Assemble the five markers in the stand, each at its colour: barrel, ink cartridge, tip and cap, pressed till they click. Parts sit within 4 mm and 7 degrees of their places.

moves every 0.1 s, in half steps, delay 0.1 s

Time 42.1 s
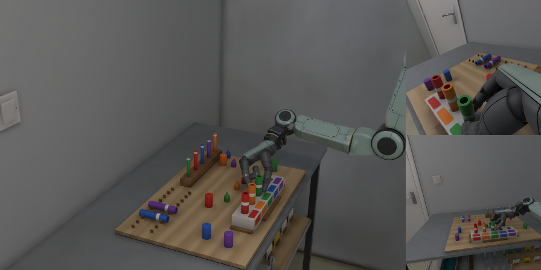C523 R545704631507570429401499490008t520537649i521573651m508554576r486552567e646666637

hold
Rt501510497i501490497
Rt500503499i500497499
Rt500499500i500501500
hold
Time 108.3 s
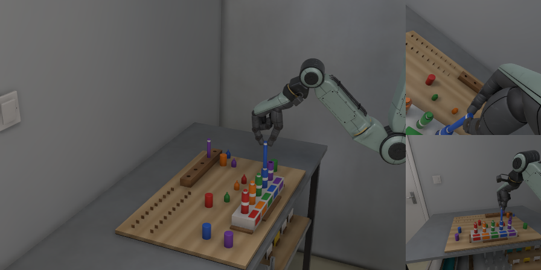C523 R551669643500600500409500541000t519543648i522569650m508554576r486552567e646666630

hold
R502518500
R502538500
R502554500
R502564500
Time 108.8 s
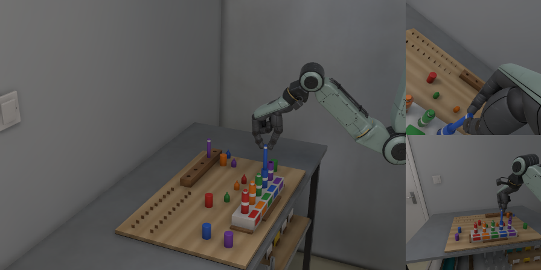C523 R551674643500600500409500541000t519543648i522569650m508554576r486552567e650667630

R502562500
R502554500
R502540500t503512497
R502526500
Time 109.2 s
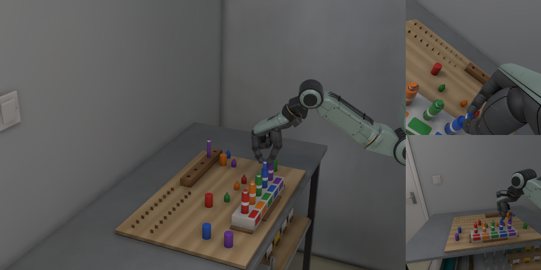C523 R551687643500600500409500541000t519543648i522569650m508554576r486552567e658667629

R500512500
hold
hold
Rt501509497i501491497
Rt500503499i500497499
